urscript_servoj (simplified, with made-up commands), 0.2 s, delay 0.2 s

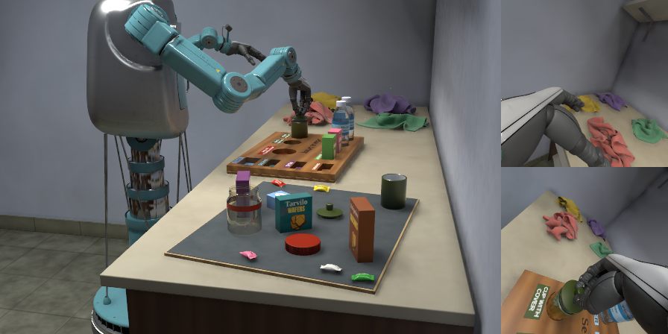R joints 54 11 -52 89 37 -73 12, 535 17 115, 1 2 -100, 73 68 2, 6, tips 15 35 124, 24 58 125, 6 54 125. L joints -25 46 39 138 33 -58 97, 429 430 247, 71 -41 -57, -50 -86 0, 96, tips 15 12 123, 21 -106 124, 4 -106 125. Torso joints 322. Base. Camera 245 -1906 484, 6 96 -28, 100 -7 -2
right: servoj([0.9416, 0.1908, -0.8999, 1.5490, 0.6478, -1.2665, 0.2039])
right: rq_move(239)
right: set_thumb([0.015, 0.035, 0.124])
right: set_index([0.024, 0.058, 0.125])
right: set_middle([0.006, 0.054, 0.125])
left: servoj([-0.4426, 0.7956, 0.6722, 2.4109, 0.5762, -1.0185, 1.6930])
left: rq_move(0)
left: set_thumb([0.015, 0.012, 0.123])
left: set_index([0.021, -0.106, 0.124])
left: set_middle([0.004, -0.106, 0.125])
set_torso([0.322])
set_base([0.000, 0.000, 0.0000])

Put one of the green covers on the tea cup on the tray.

right: servoj([0.9269, 0.2020, -0.9009, 1.5652, 0.6363, -1.2516, 0.2050])
right: rq_move(255)
right: set_thumb([0.017, 0.048, 0.119])
right: set_index([0.022, 0.049, 0.122])
right: set_middle([0.006, 0.051, 0.123])
